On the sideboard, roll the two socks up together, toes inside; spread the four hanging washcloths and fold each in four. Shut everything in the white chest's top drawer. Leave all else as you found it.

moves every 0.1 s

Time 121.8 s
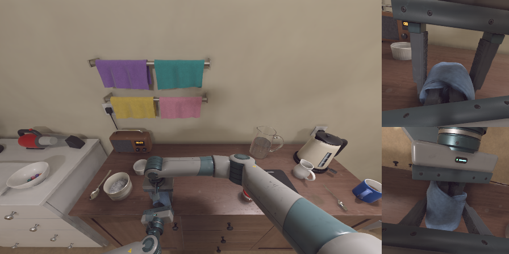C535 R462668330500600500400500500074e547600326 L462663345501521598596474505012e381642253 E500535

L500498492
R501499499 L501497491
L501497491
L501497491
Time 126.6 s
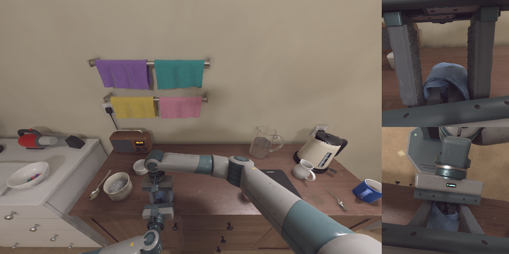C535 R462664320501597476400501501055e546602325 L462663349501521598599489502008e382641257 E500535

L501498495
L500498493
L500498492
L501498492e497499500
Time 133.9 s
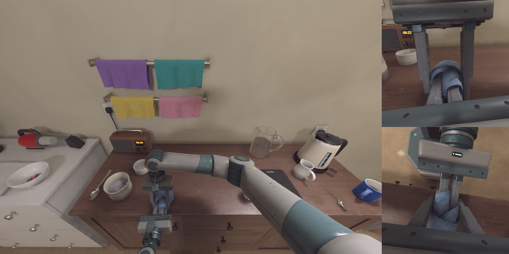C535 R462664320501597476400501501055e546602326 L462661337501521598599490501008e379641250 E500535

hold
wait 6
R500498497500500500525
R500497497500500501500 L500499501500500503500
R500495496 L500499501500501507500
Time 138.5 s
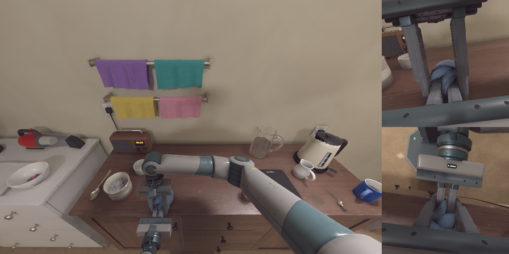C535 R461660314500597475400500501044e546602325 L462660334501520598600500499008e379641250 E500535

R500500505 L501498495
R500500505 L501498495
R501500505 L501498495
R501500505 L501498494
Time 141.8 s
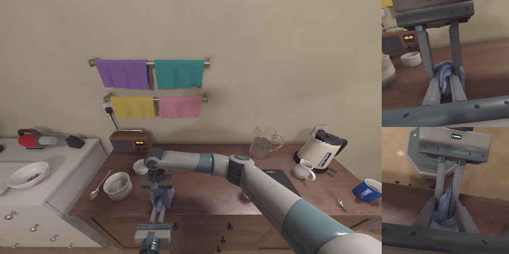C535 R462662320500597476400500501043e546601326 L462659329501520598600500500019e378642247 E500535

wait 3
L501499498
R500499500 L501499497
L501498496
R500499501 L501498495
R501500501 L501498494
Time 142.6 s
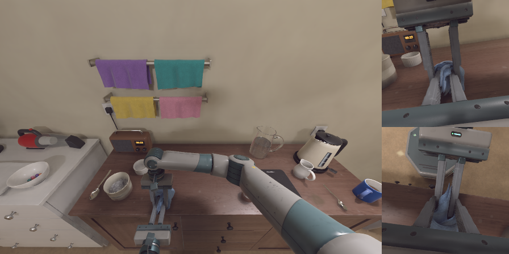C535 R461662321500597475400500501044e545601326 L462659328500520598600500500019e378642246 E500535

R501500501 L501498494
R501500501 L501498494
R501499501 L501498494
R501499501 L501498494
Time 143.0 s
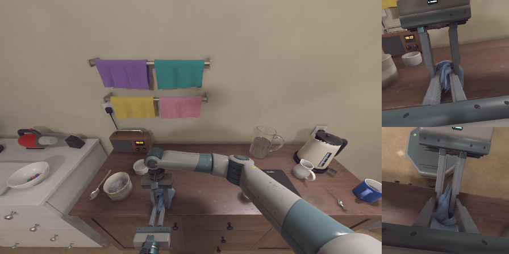C535 R461662321500597475400500501043e545601326 L462659326501520598600500500019e378642245 E500535

R501499501 L501498494
R501500501 L501498494
R501500501 L501498494e498498502
R501500501 Le498498502
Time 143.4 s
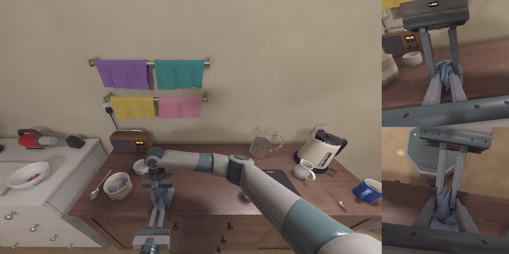C535 R461662322500597475400500501043e545601326 L462658324501520598600500500019e378642244 E500535

L501498497
L501499498
hold
hold
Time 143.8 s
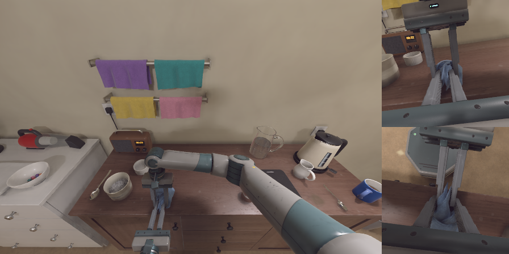C535 R462662322500597476400500501043e545601326 L462658324501520598600500500019e378642244 E500535

R500492500502500501517
R500485500503500501500
R501476501505499500500
R501471501505500500500
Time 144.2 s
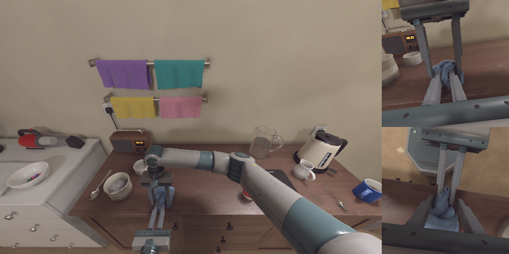C535 R461657323500598480400500501060e546599327 L462658324501520598600500500019e378642244 E500535

R501467502506500500500
R501468506506500500500
R503475515506500500500
R503483524506500500500
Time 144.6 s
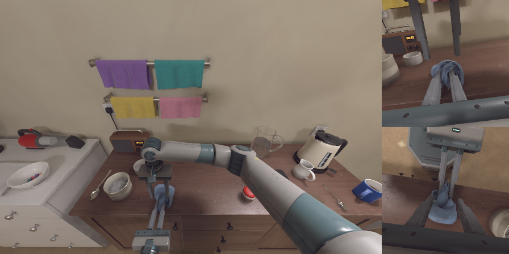C535 R462647327499599487400499501060e546592330 L462658324501520598600500500019e378642244 E500535

R504490531506500500500
R504493533505500500500
R504495534505500500500
R505495534505500500500
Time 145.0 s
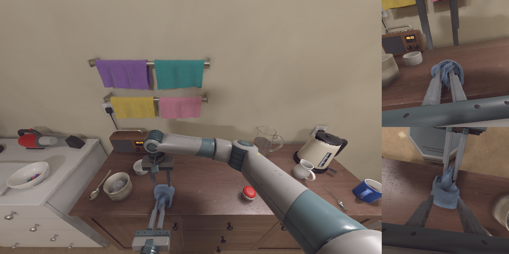C535 R463644339500600493400500501060e547587332 L462658324501520598600500500019e378642244 E500535

R505495534505500500500
R505495532505500500500
R504495527505500500500
R503496520
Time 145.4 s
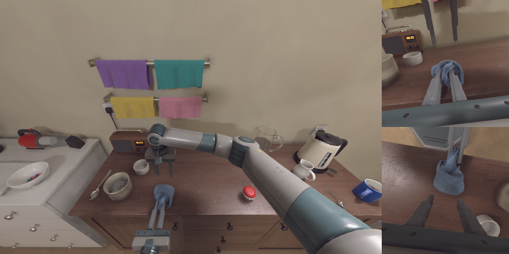C535 R464643350500600499400500501060e547584333 L462658323501520598600500500019e378642244 E500535

R502497511
R501498504
R500499500501500501500
hold
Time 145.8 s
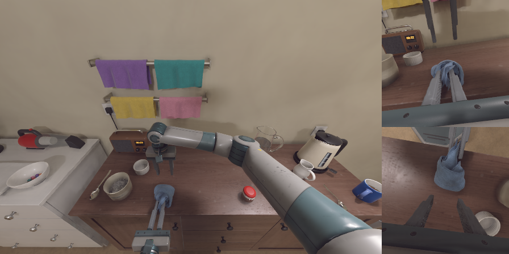C535 R464643352499600500400499501060e547583333 L462658323501520598600500500019e378642244 E500535

hold
hold
R502504499500502500482
R502511499500504500500
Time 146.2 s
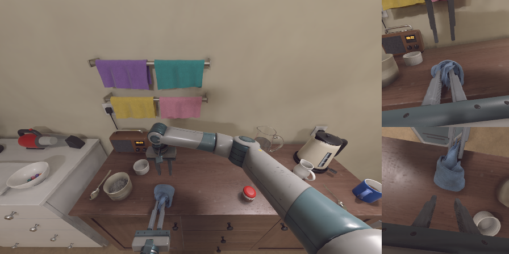C535 R465644352499600500400499502042e548583333 L462658323501520598600500500019e378642244 E500535

R502518500500507500500
R502523500500509499500
R502526500500510499500
R502527500500510500500
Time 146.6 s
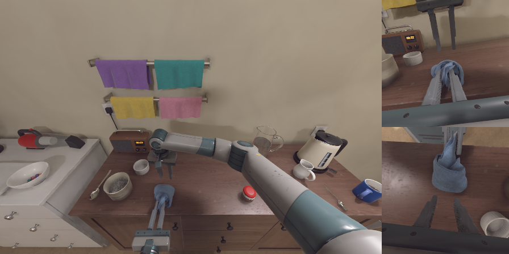C535 R465652353500600500401500513042e547588332 L462658323501520598600500500019e378642244 E500535

R502527499501510500500
R502526499501509500500
R502527498500506500500
R501526497
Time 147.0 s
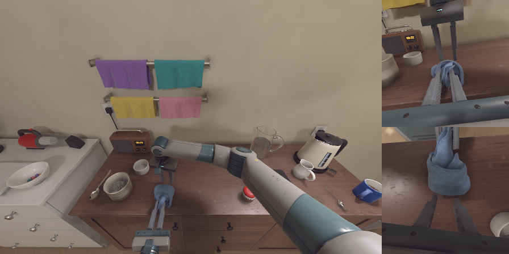C535 R465663352500600500403501523042e547594330 L462658324501520598600500500019e378642244 E500535

R501521496
R500515496
R501507497
R501503498
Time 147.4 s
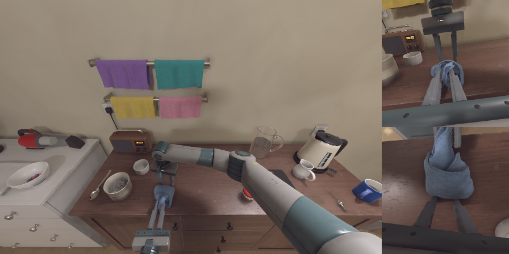C535 R465668351500600500403500523042e547597328 L462658324501520598600500500019e378642244 E500535

hold
hold
hold
L501499499500500500497
hold
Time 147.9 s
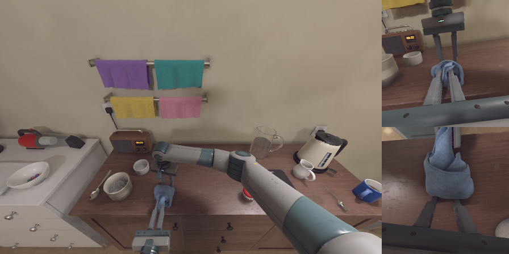C535 R465668351500600500403500523042e547598328 L462658324501520598600500500016e378642244 E500535

L501499499500500500497
hold
L500499499500500501497
hold
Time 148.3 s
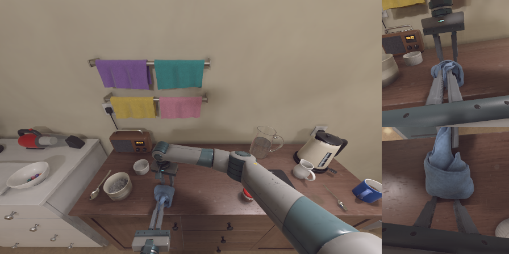C535 R465668351500600500403500523042e547598328 L462658323500521598600500500009e378642244 E500535

L501499499500500500497
L501499499
hold
hold
L501500501500500500497
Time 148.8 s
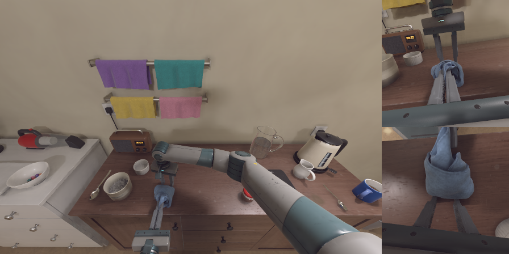C535 R465668351500600500403500523042e547598328 L462658323501521598600500500005e378642244 E500535

L501500503
L501500506
L502500507500500501507
L502501508
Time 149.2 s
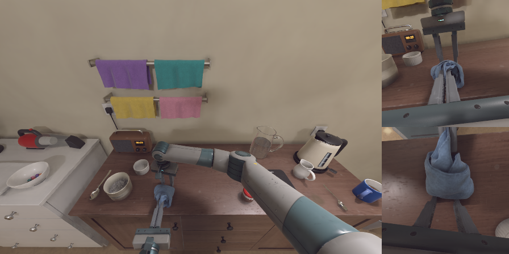C535 R465668351500600500403500523042e547598328 L462659325500521598600500500004e378642245 E500535

L502501508
L501501508
L501501508
L501501508
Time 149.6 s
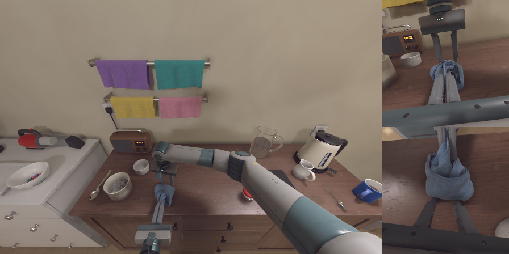C535 R465668351500600500403500523042e547598328 L462659329500521598600500500004e379642246 E500535

L502501508
L502501509
L502501509e500499510
L501501509
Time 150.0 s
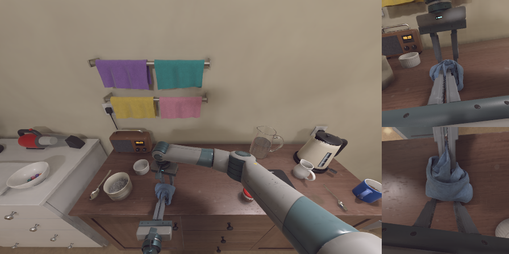C535 R465668351500600500403500523042e547598328 L462660332500521598600500500004e380642249 E500535

L501501508
L501501508
L502500508
L502500508
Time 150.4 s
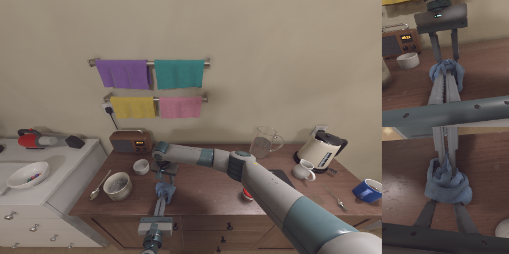C535 R465668351500600500403500523042e547597328 L463661335500521598600500500004e380642251 E500535

L502501508
L502501509
L502501509
L502501508
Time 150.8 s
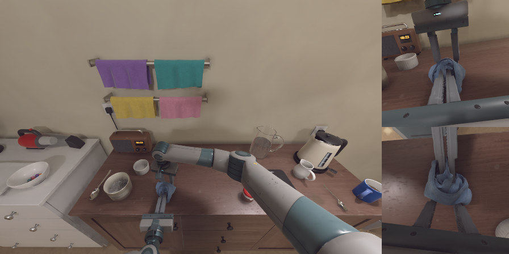C535 R465668351500600500403500523042e547597328 L463661339500521598600500500004e381642253 E500535

L501501508
L501501507
L501500505
hold
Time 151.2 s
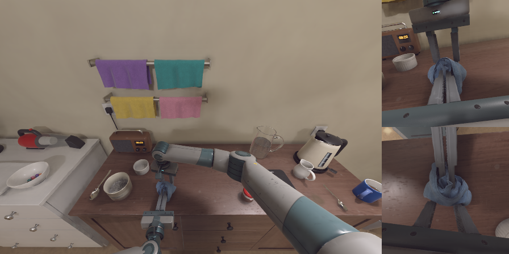C535 R465668352500600500403500523042e547597328 L463662341500521598600500500004e381642254 E500535

L501499501
hold
hold
L501500500500500500514
L501499500500500500512
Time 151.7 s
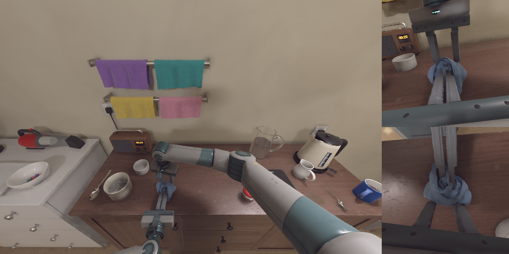C535 R465668352500600500403500523042e547597328 L463662342500521598600500500004e381642254 E500535

hold
L501499499500500500497
L501499499500500500492
hold
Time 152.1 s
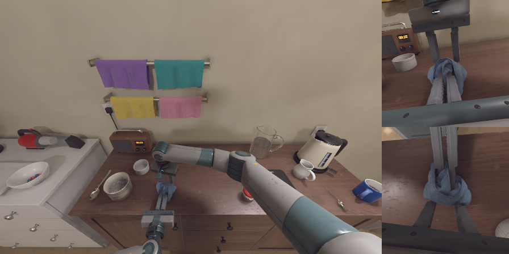C535 R465668351500600500403500523042e547597328 L463662342500521598600500500007e381642254 E500535

L501499499500500500509
hold
hold
hold
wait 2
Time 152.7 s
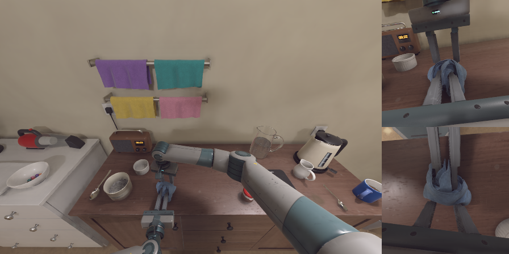C535 R465668351500600500403500523042e547597328 L463662342500521598600500500016e381642254 E500535

L500499498e498498504
L500499496
L500498493
L501497491
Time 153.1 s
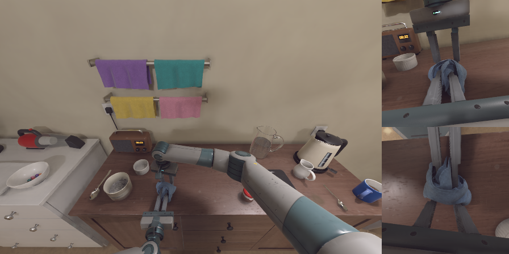C535 R465668351500600500403500523042e547597328 L463661340500521598600500500016e381642254 E500535

L501497489
L500497489
L500497489
L500497489
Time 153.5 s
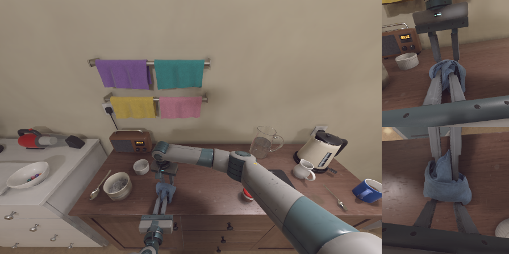C535 R465668351500600500403500523042e547597328 L463661336500521598600500500016e380642252 E500535

L500497489
L500497490
L500497490
L500498489
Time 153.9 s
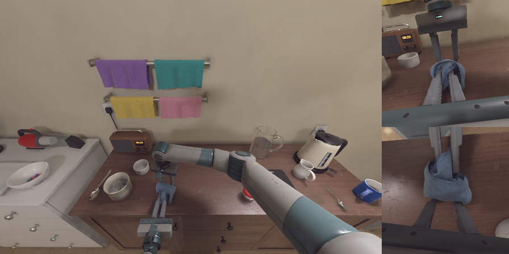C535 R465668351500600500403500523042e547597328 L462660333500521598600500500016e380642250 E500535

L500498489
L500497489501500500500e497499498
L500497490
L500497490
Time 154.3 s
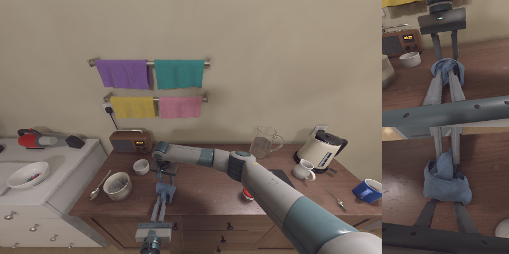C535 R465668351500600500403500523042e547597328 L462659329500520598600500500016e379642248 E500535

L500497490
L500497489
L500497489
L500497489
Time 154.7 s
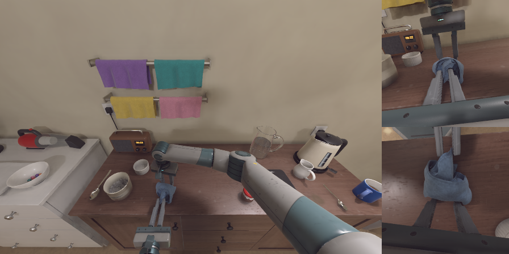C535 R465668351500600500403500523042e547597328 L462658326500521598600500500016e378642246 E500535

L501497489
L501497490
L501498491
L500498493
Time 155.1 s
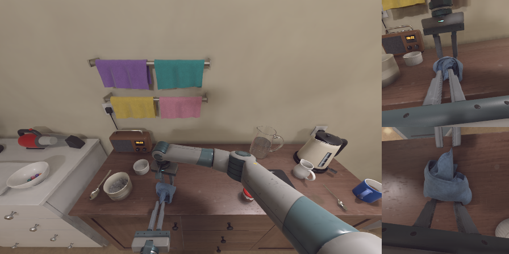C535 R465668351500600500403500523042e547597328 L462658323500521598600500500016e378642243 E500535

hold
hold
hold
hold
L501500503500500500510
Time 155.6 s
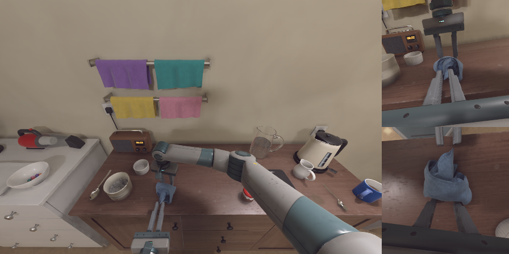C535 R465668351500600500403500523042e547597328 L461658322500520598600500500021e378642242 E500535

L501501507
L502501512
L502502515e501499514
L502503517
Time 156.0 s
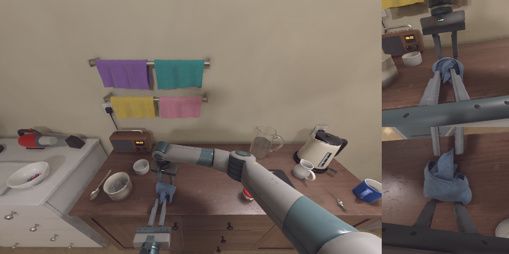C535 R465668352500600500403500523042e547597328 L462659327500520598600500500026e378642245 E500535

L501503517
L501503517
L501503516
L501502514
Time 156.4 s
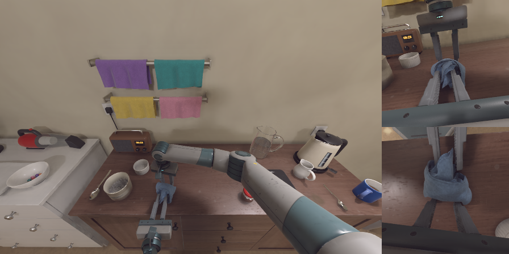C535 R465668351500600500403500523042e547597328 L462660333500520598600500500026e379642249 E500535

L501501511
hold
hold
hold
hold
